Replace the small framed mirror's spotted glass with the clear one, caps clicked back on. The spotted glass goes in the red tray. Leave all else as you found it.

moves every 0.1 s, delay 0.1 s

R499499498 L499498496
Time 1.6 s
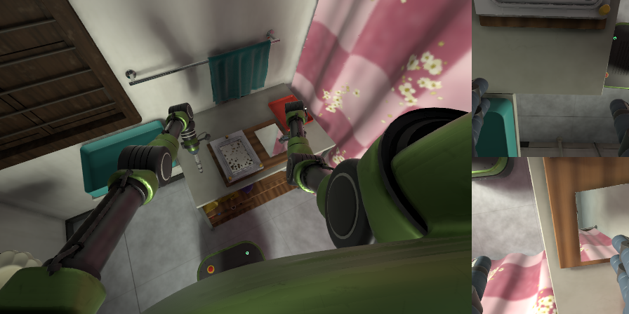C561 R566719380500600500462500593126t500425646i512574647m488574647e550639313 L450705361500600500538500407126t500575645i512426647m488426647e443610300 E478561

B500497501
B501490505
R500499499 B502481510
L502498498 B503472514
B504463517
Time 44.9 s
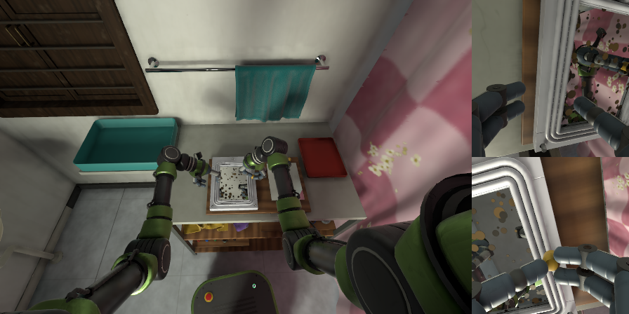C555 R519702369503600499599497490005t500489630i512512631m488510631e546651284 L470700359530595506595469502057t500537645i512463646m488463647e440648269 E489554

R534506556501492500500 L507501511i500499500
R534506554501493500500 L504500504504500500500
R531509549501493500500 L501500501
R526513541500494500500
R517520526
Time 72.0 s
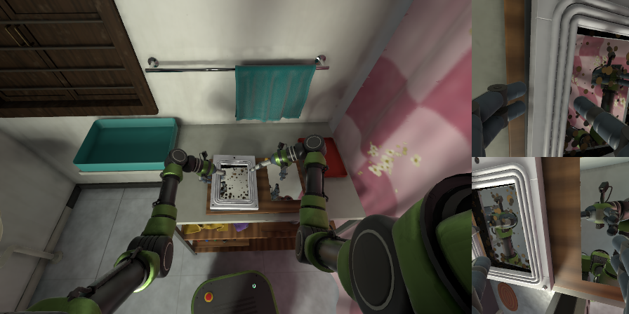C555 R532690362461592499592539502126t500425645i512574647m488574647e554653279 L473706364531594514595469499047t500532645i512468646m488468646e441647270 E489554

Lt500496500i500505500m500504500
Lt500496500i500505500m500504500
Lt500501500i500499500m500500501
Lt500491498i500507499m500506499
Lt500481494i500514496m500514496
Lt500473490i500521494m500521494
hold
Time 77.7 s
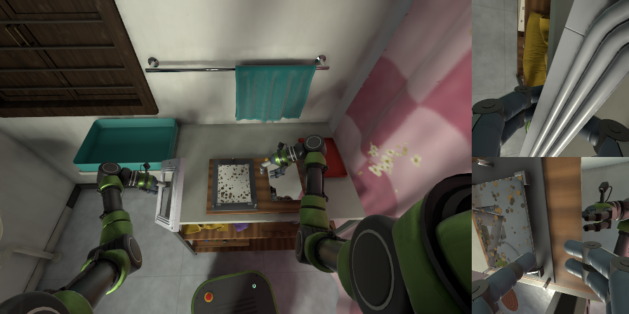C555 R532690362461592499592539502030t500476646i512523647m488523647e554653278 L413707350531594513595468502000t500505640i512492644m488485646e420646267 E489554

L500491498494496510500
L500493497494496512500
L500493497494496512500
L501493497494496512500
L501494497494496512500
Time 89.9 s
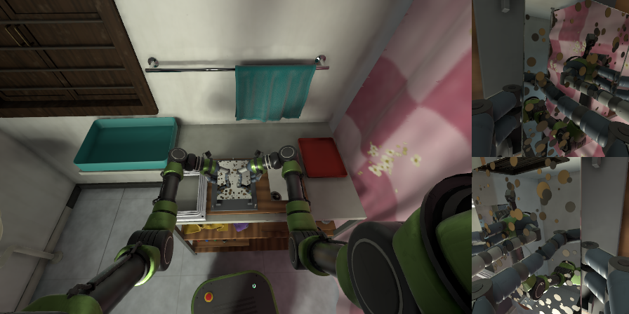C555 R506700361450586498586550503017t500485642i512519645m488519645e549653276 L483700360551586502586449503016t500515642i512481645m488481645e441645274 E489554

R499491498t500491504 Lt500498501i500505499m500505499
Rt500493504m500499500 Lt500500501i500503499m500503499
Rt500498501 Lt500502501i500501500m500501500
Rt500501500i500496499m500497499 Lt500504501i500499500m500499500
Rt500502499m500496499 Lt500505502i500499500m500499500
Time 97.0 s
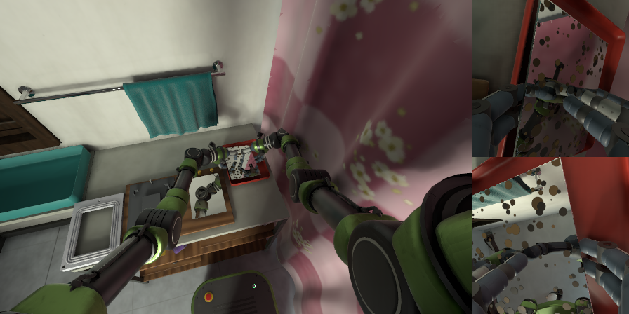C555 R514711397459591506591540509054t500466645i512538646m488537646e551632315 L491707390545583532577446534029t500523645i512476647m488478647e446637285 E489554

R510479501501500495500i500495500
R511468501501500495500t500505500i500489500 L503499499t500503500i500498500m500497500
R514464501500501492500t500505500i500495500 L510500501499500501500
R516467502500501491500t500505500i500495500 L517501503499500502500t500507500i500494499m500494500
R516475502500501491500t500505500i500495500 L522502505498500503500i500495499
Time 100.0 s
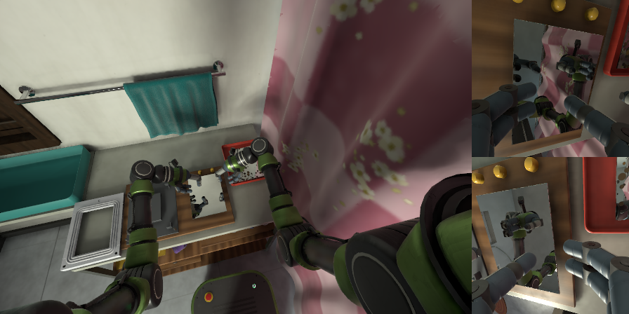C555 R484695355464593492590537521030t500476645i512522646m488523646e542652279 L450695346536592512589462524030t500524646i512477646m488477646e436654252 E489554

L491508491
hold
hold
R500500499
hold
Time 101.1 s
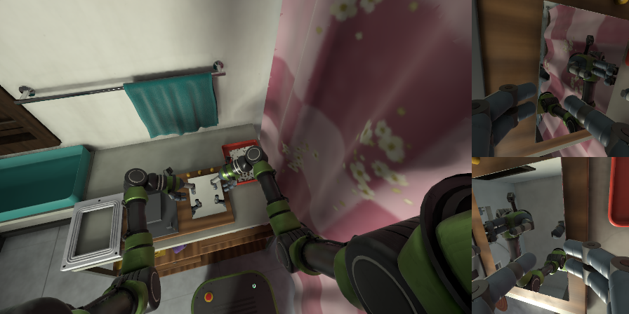C555 R480704351462592491589539523030t500476645i512522646m488523646e542653277 L445704342538592509589461523030t500524646i512477646m488477646e435654250 E489554

R500516499 L502515500
R499511499 L502511500
R498509498500499500500 L503509500
R495505498 L505506500
R493502497 L508502501
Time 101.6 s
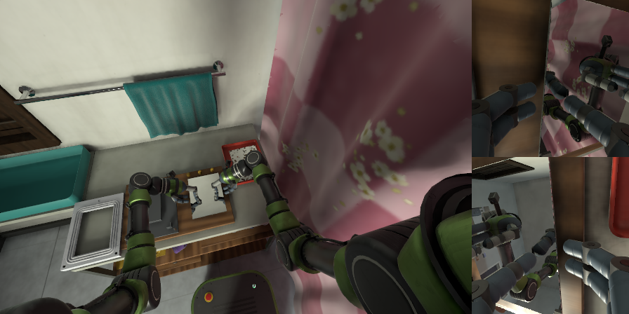C555 R480710351462592491589539523030t500476645i512522646m488523646e542653278 L446710342538592509589461522030t500524646i512477646m488477646e435654251 E489554

R492500497500500502500 L508500501501499498500
R492499497499500505500 L508499501502499495500
R493498498498500507500 L508498501502500493500
R493497498498500507500 L508497501502500493500
R492496498498500507500 L508496502502500493500i500501500
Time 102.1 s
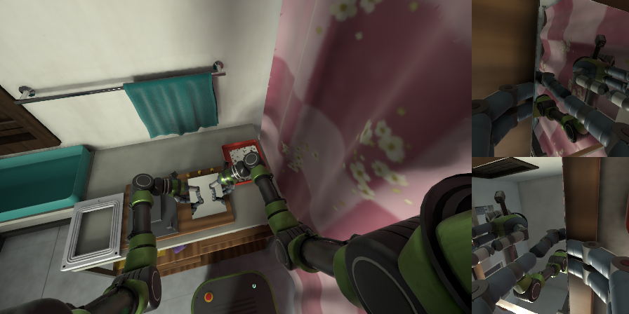C555 R477710350458590489587544523031t500476645i512524646m488524646e541652279 L449710343542590511587456522030t500524646i512476646m488476647e435654251 E489554

R492493497499500506500i500499500m500499500 L508493501501500494500
R494489497 L506488501501500496500
R497484497500500503500t500502500i500499500m500499500 L504484500i500501500
R499479498t500507498i500494498m500494498 L502479499t500493498i500505499m500506499
R500476499t500518494i500486496m500486496 L501476499t500483494i500513496m500513496
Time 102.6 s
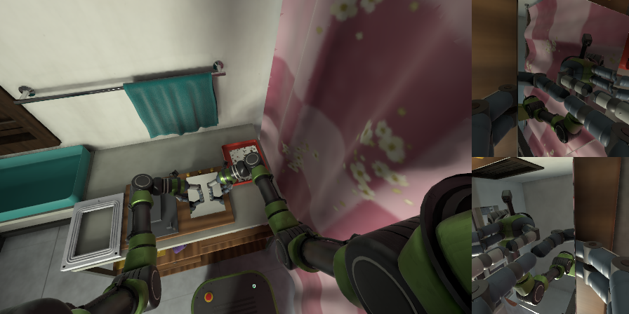C555 R474707349452587488584549522031t500476645i512524647m488524647e541652278 L452707344548587512584450522030t500524646i512476647m488476647e435654251 E489554

R500474500t500526488i500478492m500478492 L501474499t500475489i500520493m500520493
R500474499t500519491i500482494m500483494 L500475499t500482491i500516494m500516494
R500481499500500499500t500509496i500488496m500488496 L500482499t500492497i500509497m500510497
Rt500499501i500494498m500494498 L501490499t500502502i500504499m500504499
Rt500495504i500496499m500496499 Li500506499m500507498
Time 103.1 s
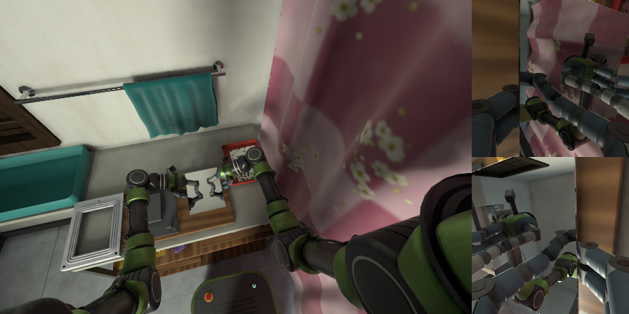C555 R474697349450586488583552522012t500490639i512519645m488519645e542653277 L452697344550586513583449521013t500512640i512481645m488481645e435654250 E489554

Rt500494504i500497499m500497499
Rt500494504i500496499m500496499 Li500507498
Ri500496499m500496499 Lt500502502i500506498m500506498
Ri500497499m500497499 Lt500504502i500502499m500503499 B500503501
Lt500504503m500502500 B499511505
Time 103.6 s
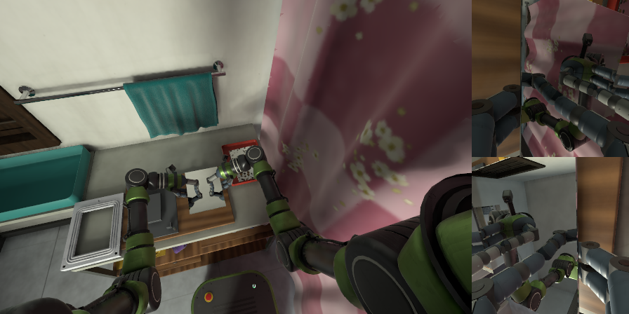C555 R474697349450586487583551521019t500485643i512521646m488521646e542653277 L452697344550586513583449521015t500513641i512481645m488482645e435654250 E489554

Lt500504503i500501500m500501500 B498523511
Lt500501501i500503499m500503499 B497535516
Rt500501500i500495499m500495499 Li500502499m500503499 B496545520
Rt500502499i500494498m500494498 Lt500501500i500502499m500502499 B495553524
Li500501500 B494558527
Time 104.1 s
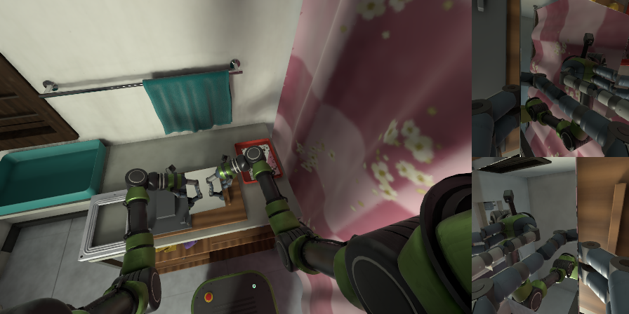C555 R473697349451586487583551522020t500484643i512522646m488522646e540653277 L451697343549586512584450522020t500518644i512480646m488480646e433654249 E489554

Lt500499500i500502499m500503499 B494561528
Lt500496499i500505498m500506498 B494561528
Rt500504499i500494499m500494499 Lt500494499i500507498m500507498 B494558527
Rt500506498i500493498m500493498 L501499499t500494498m500508498 B494552524
Ri500492498m500492498 Lt500492498i500508498m500509498 B495545521
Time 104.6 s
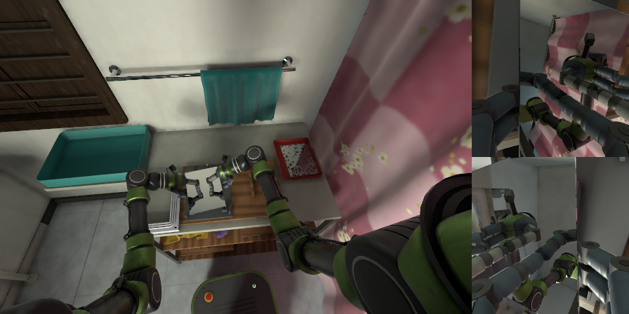C555 R475697349451586488584550522020t500484643i512521645m488521646e542653277 L452697343549586512584449521020t500518644i512480645m488480645e436654250 E489554

Rt500508498i500490498m500490498 Lt500493498m500508498 B497536517
Rt500507498i500491498m500491498 Li500506498m500507498 B498526512
Rt500506499 Lt500496499i500505499m500506498 B499513506
Rt500503499i500493498m500493498 Lt500497500i500504500m500505499
Rt500501500i500495499m500495499 Lt500498500m500504499
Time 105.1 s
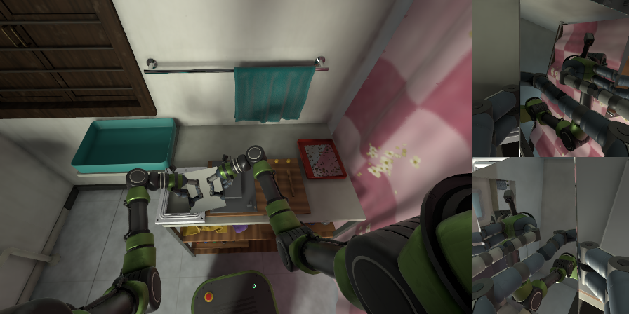C555 R476697350451586488583551522018t500485643i512520646m488520646e544653278 L453697344550586513583449521019t500517644i512481645m488481645e437654251 E489554

Rt500499500i500497499m500497499 Li500504499
Rt500498501i500498499m500498499 Lt500500501i500503499m500503499
Rt500497502i500498500m500498500 Lt500501500
Rt500499501i500497499m500497499 Lt500501501i500502500m500502500
Rt500502500i500495499m500495499 Lt500502501i500501500m500501500
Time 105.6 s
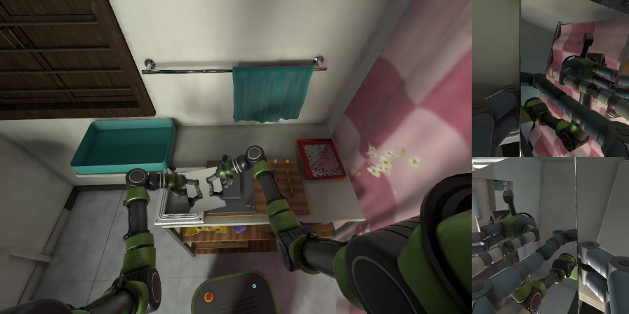C555 R474697349451586488583551522021t500483643i512521646m488521646e541653277 L452697343549586513584449521020t500517644i512480646m488480646e435654250 E489554

hold
R501499499t500501500i500496499m500496499
Li500501499
Ri500497499m500497499 Lt500501501i500501500m500501500
Rt500499500
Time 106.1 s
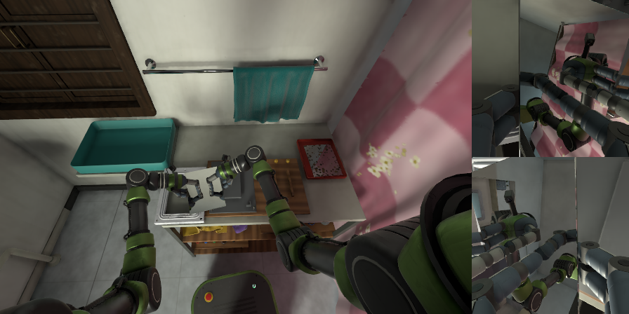C555 R474697349451586488584550522021t500483644i512521646m488521646e542653277 L452697343549586512584450521023t500519645i512479646m488479646e435654250 E489554

Ri500498499m500498499 Lm500502499
R504499500500501500500i500498500m500498500 L504499501500501500500m500502499
R511499502500502500500t500501500 L510499504500502500500
R522499505500504500500t500504499i500495499m500495499 L521499509500504500500t500501500m500501500
R533499509500507500500 L532499515500507500500i500501500
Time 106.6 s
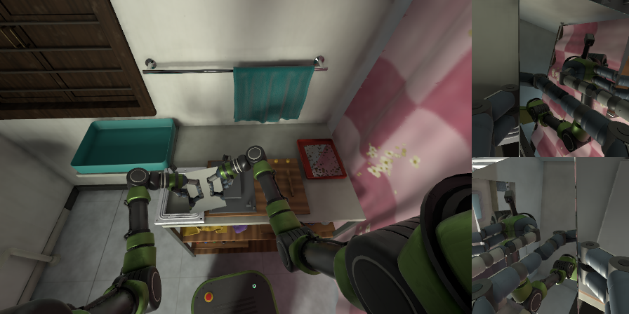C555 R476697350451586488584551520022t500482644i512521647m488521646e543653277 L454697344549586512584449520024t500520645i512478647m488479646e435654252 E489554

R543499512500509500500 L542499519500509501500
R549499513500510500500t500501500i500497499m500497499 L548499522500510501500m500501500
R550500513500510499500t500500501i500498500m500498500 L550499523500510501500
R548499513501510499500t500499501i500499500m500499500 L548499522501510500500t500499499i500502499
R541499511500508499500t500498501 L540498518501508500500t500498499m500503499
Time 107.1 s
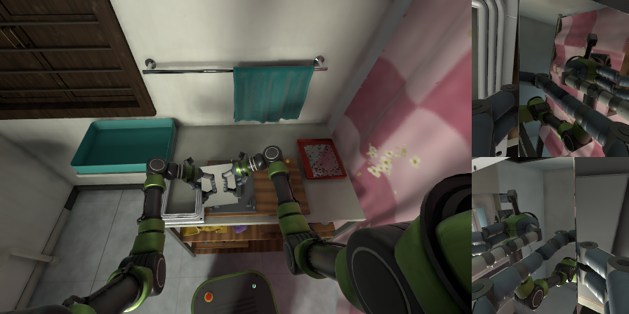C555 R494697355449586494585551509020t500483644i512520646m488520646e547654274 L471697353550587505586450510026t500521645i512477647m488478647e438650264 E489554

R531499508500506499500i500499500m500499500 L530498513500506500500i500503499
R520499504500504499500 L519498508500504500500t500495499i500505499m500506499
L510499503t500492497i500508498m500508498
R504499500t500499501i500499500m500499500 Lt500491497m500508498
Rt500498501 Lt500493498
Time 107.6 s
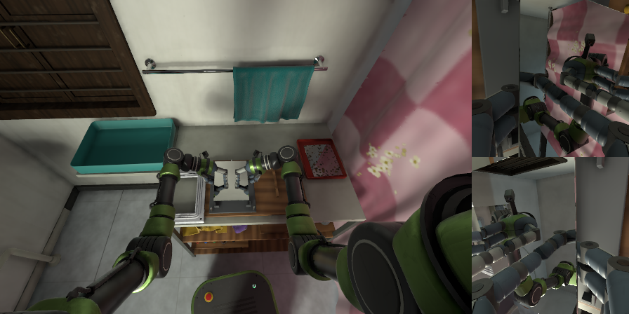C555 R504697358449586498586551503022t500482645i512521647m488521647e549654273 L481697357550586502586450503022t500518644i512479646m488480646e440647270 E489554

Lt500497500i500504499m500504499
Rt500499500 Lt500499501i500502500m500502500
R499500499 L500501499t500501501i500501500m500501500
R499505500i500498499m500498499 L500507500t500502501i500501500
R499511501 L499513500i500501500m500501500
R500516502 L498518501500499501500t500502501i500501500
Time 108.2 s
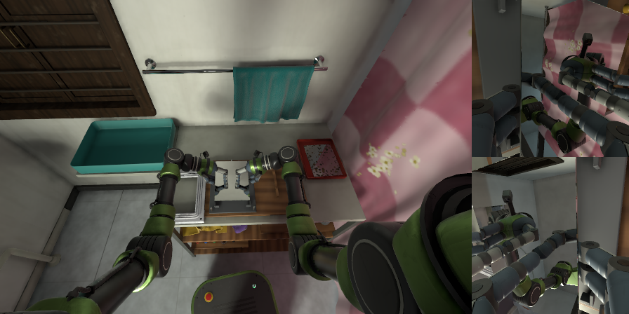C555 R504698358449586498586551503025t500480645i512522647m488522647e549654273 L481697358551586501586449503020t500517644i512480646m488480646e440647270 E489554

R500518502 L498520501i500500499m500501500
R499517501500499499500t500499500i500499500m500499500 L498519501t500499500i500501500m500501500
R498514500t500497500i500501500m500501500 L498517500t500501501
R498512499t500496500 L498515499t500497500i500504500m500504499
R500510498 L498512498i500504499
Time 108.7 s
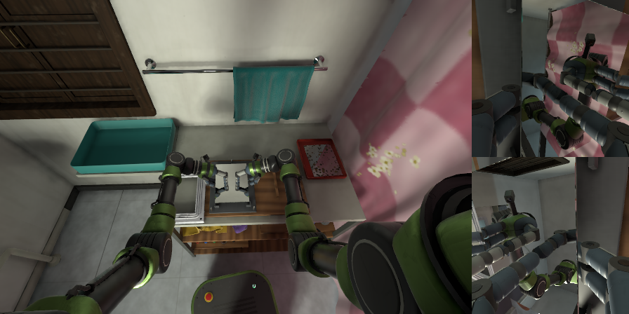C555 R504705359450586498586550504027t500478645i512523647m488523647e549654276 L480706358551586502586449504022t500519645i512479647m488479647e440646273 E489554

R506507499500501498500m500500499 L498508498t500497499
R512503499501501496500
R516501500501500493500i500499499
R517500499501500491500 L500499500t500498499i500502499m500502499
R514498499500500490500 L502498500t500499500i500501500m500501500
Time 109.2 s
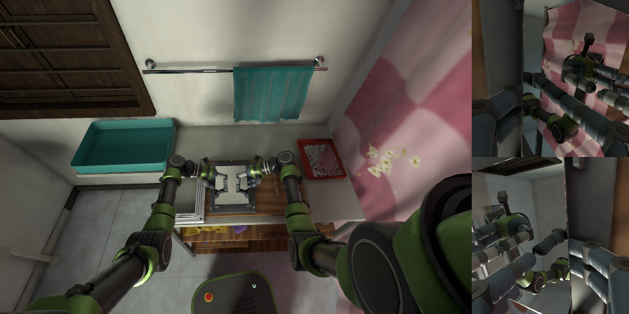C555 R507708360454589498589546504031t500476645i512523647m488524646e549654275 L480709358551586502586449504020t500518645i512481646m488481647e440646273 E489554

R509497499500500489500m500499500 L503497500501500501500t500502500i500498500m500499500
R503495499500500488500 L498497499501500503500t500503500i500497500m500497500
R499494499500500488500 L491499499500500504500t500504500i500496500m500496500
R498495499 L485500498500500506500
L482500498500500508500i500498500m500498500
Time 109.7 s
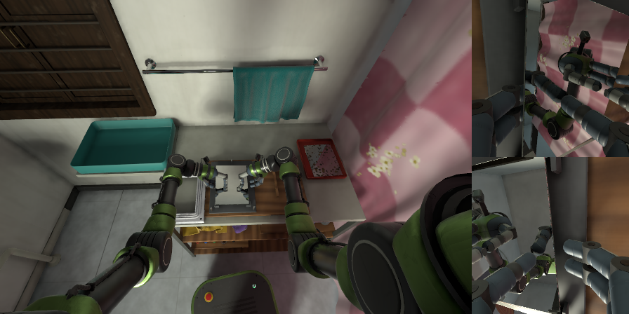C555 R510707360467594499594533504030t500476645i512523646m488523646e548654275 L479708358549587502587451504025t500521645i512479646m488479647e440646273 E489554

L486496498500500511500t500502500
R499499499501500499500 L492493499499500513500
R497499499501500498500 L498493500499500514500t500501501
R494499499500500497500 L501495500499500514500t500501501
R491500499500500496500 L504498500500500512500
